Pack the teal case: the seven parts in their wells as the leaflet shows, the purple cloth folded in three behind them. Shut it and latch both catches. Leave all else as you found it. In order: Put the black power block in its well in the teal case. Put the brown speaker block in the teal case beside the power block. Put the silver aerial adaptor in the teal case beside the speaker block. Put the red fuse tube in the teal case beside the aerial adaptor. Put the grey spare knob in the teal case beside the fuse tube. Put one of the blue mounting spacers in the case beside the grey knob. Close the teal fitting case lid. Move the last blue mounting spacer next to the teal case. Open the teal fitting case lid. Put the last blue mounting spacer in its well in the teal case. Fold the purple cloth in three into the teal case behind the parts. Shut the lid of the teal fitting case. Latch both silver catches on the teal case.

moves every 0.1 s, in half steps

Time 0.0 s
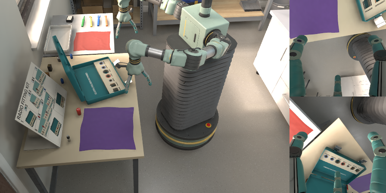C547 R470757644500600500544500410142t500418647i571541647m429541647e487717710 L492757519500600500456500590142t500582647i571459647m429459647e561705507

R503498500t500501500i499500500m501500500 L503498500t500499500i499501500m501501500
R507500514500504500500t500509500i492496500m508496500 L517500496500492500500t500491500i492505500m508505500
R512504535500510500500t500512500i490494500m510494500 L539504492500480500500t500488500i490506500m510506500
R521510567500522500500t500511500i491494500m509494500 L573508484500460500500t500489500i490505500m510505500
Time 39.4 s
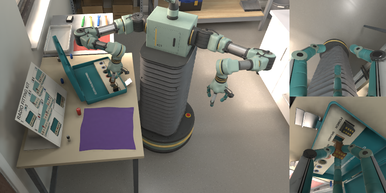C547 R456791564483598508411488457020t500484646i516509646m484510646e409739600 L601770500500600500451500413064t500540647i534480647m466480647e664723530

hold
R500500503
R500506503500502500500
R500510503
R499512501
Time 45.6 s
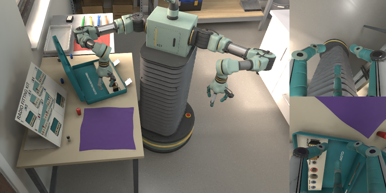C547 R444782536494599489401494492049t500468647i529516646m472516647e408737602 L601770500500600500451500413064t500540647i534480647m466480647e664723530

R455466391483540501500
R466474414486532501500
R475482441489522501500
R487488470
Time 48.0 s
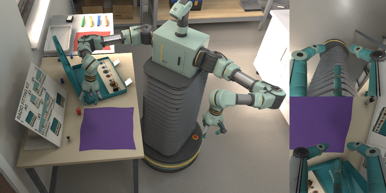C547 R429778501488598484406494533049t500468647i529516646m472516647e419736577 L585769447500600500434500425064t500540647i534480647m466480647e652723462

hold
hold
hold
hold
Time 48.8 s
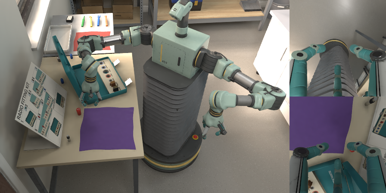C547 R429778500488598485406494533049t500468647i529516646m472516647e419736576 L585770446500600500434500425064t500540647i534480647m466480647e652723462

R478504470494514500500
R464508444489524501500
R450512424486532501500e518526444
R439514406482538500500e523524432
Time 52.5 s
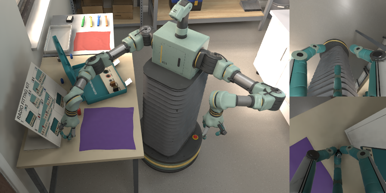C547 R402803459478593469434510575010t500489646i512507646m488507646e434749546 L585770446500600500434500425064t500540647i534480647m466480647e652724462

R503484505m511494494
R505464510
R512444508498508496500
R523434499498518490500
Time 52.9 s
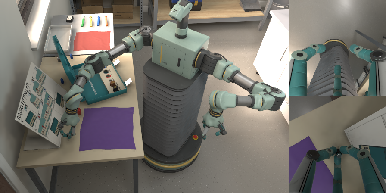C547 R403799460478593469435510575010t500489646i512507646m488507646e433747547 L585770446500600500434500425064t500540647i534480647m466480647e652724462

R540458488497536479500
R557502478497554470500
R572524497496570465500
R586512533496578465500e489518522
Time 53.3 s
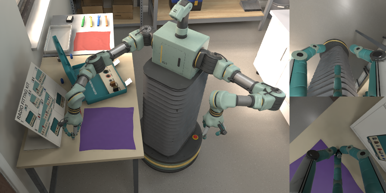C547 R411796457484595473460519590010t500489646i512507646m488507646e436745543 L585770446500600500434500425064t500540647i534480647m466480647e652724462

R592480574495582466500t500509496i489493494m512493493
R597458602497582468500t500510495i487492493m514492492
R599452611499582467500t500512494i486491491m515491490
R598450613501582469500
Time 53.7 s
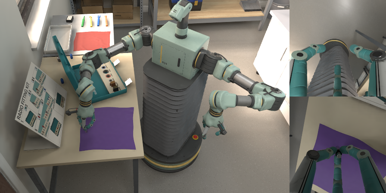C547 R428792471490597476510525596010t500489646i512507646m488507646e428746555 L585770446500600500434500425064t500540647i534480647m466480647e652724462

R591454615504584469500e469496566
R581460617504584469500i486492492e471498566
R569466625507584468500e474504568
R556472630508582470500e476516575
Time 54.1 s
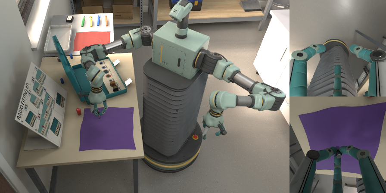C547 R442785490497598480558518579010t500489646i512507646m488506646e423746567 L585770446500600500434500425064t500540647i534480647m466480647e652724462

R544478635511582470500e479524581
R530484638511582470500
R517492643514584469500
R506498647515584471500
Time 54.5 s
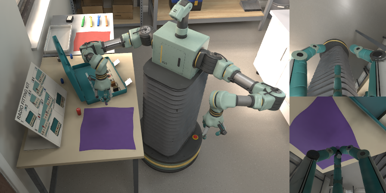C547 R449782513506599485590501543010t500489646i512507646m488506646e420751582 L585770446500600500434500425064t500540647i534480647m466480647e652724462

R499500652517582472500
R497502652518582473500
R495502653521582473500
R495504653523582475500e521512649
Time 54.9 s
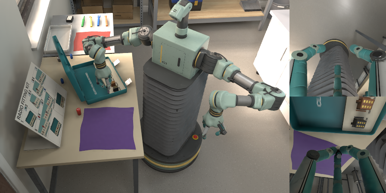C547 R449783538515598489599484495010t500489646i512507646m488506646e420755605 L585770446500600500434500425064t500540647i534480647m466480647e652724462

R495504650526580477500e528496650
R496504646527578478500e535462659
R496508635526572480500e543404666
R496516614523560483500t500510495i489492494m513492492e542348649
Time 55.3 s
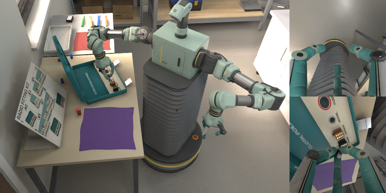C547 R448784563525597494582476449010t500489646i512507646m488506646e425750633 L585770446500600500434500425064t500540647i534480647m466480647e652724462

R499524595520550486500t500508496i492494496m510494494
R500534569516538490500t500509495i490493494m512493493
R501544544508524494500t500511494i488492493m513492492
R501544520t500512494i486491492m515491491
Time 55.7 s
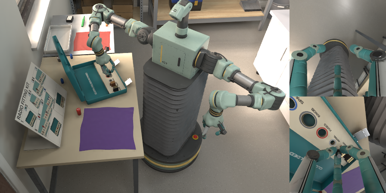C547 R448790576530595497565477428010t500489646i513506646m488506646e432724648 L585770446500600500434500425064t500540647i534480647m466480647e652724462

hold
Rt500508496i491494495m510494494
R500500503
hold
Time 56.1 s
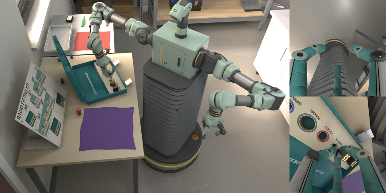C547 R448794577531595497564477427010t500489646i513507646m488507646e433723648 L585770446500600500434500425064t500540647i534480647m466480647e652724462

hold
R501500501502500504500
R501504499503502508500
R503510497504502511500
R503512497502502510500
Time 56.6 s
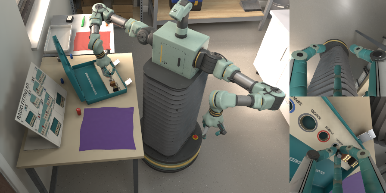C547 R448795577527596498565480426010t500489646i513507646m488507646e432725647 L585770446500600500434500425064t500540647i534480647m466480647e652724462

R501512499502502507500
R501510501
R501508501
R500506503
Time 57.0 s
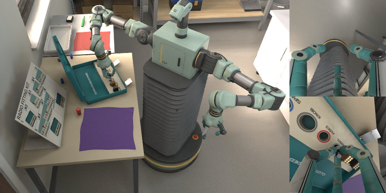C547 R448797577524597498565483426010t500489646i513507646m488507646e431727647 L585770446500600500434500425064t500540647i534480647m466480647e652724462

R499504507
R496504510
R497502513
R498502511
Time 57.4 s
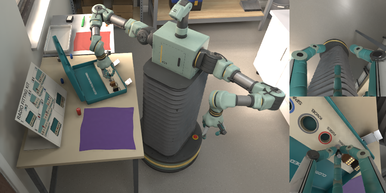C547 R447798578524597498565483426010t500489646i513507646m488507646e432725647 L585770446500600500434500425064t500540647i534480647m466480647e652724462

R499502507
R501504501503498503500
R504506496512498505500t500509495i490494495m510492494
R507508493519500509500t500510495i488494494m511491493
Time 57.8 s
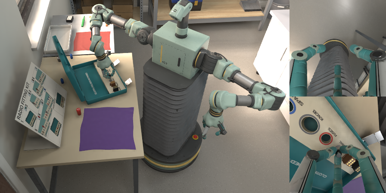C547 R447799578523597500565485426010t500489646i513506646m488507646e431727647 L585770446500600500434500425064t500540647i534480647m466480647e652724462

R506506490523502510500t500511494
R506504490522502511500t500512493i486492492m514490491
R508506491519500509500
R507506493515500508500
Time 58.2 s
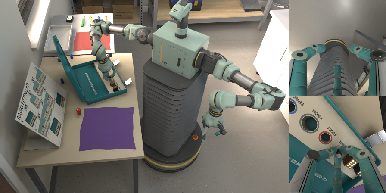C547 R448800576518598512565498424010t500489646i513507646m488506646e428748638 L585770446500600500434500425064t500540647i534480647m466480647e652724462

R505508497510500506500
R503508500
hold
hold
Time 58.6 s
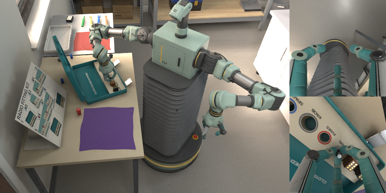C547 R448802575515597517565503424010t500489646i512507646m488506646e427752634 L585770446500600500434500425064t500540647i534480647m466480647e652724462

hold
R501498501
hold
Rt500509496i489494495m511493494
Rt500503498i496498498m504497498
Rt500499500i501500500m499500500
Rt500498500i502501500m498501500
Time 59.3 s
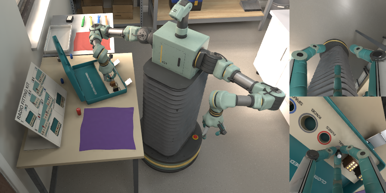C547 R448802575515597517565503424012t500488646i513507646m487507646e426752634 L585770446500600500434500425064t500540647i534480647m466480647e652724462

Rt500497500i503501500m498502500
Rt500496500i503502500m497502500
Rt500487500i510506500m490506500
Rt500479500i517510500m483510500
